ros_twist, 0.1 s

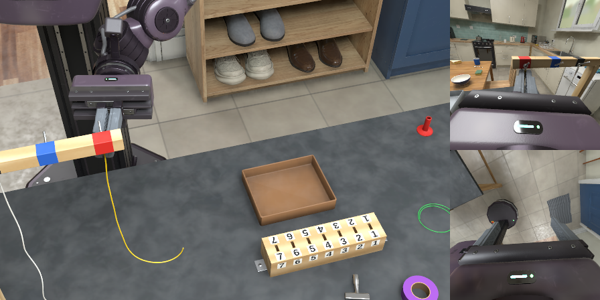R 398 -424 509, 0 0 -100, 0 -100 0, 110. L 642 239 380, 100 2 0, 2 -100 0, 3. Camera 1204 411 974, -68 -1 -73, -2 100 0

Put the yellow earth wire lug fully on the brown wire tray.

right_twist: {linear: {x: 0.000, y: 0.000, z: 0.000}, angular: {x: 0.00, y: 0.00, z: 0.00}}
right_gripper: {position: 0.110}
left_twist: {linear: {x: 0.000, y: 0.000, z: 0.000}, angular: {x: 0.00, y: 0.00, z: 0.00}}
left_gripper: {position: 0.000}
